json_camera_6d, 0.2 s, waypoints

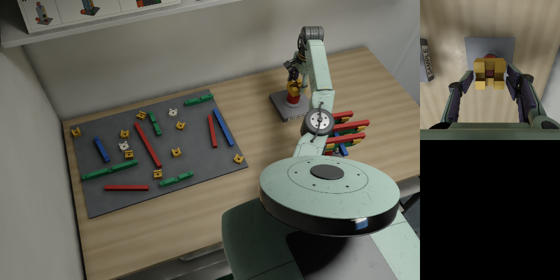R 360 -230 1536, -2 58 81, -33 -77 55, 67. Base. Camera 1250, 1 -58 -81
{"arm": {"position": [0.360, -0.230, 1.536], "rotation": [-0.945, 0.252, -0.207, -0.325, -0.772, 0.546], "gripper": 0.067}, "base": [0.000, 0.000, 0.000]}

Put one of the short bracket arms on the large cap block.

{"arm": {"position": [0.359, -0.242, 1.518], "rotation": [-0.946, 0.252, -0.206, -0.324, -0.772, 0.546], "gripper": 0.067}, "base": [0.000, 0.000, 0.000]}
